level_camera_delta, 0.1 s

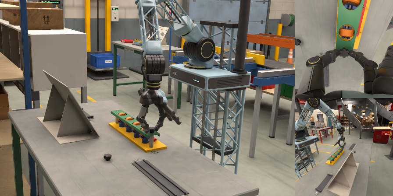R 36 539 1515, 0 100 0, 83 0 55, 26, tips 0 -25 176, 30 125 157, 0 24 178, -30 124 157. Base. Camera 645, 1 26 97, 100 -3 0

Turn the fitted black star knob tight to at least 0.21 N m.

R500501500500509500484t500505498i500497503m500492497r500495504 B500500500
